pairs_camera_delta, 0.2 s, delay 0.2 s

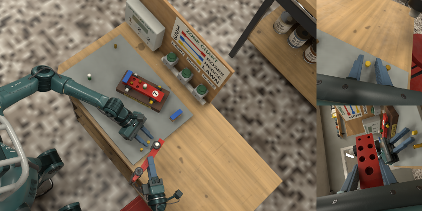R -31 201 1258, -20 -93 31, -13 33 93, 44. L -43 141 1420, 60 64 47, -54 77 -35, 28. Base. Camera 1420, 12 -33 -94

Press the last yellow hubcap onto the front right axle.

R: position x=+0 y=+0 z=+0 grip=-10 | L: position x=+0 y=+5 z=+11 rotation rx=-0.4 ry=+0.2 rz=-0.1 | base forward=+0 left=+0 turn_left=+0.0
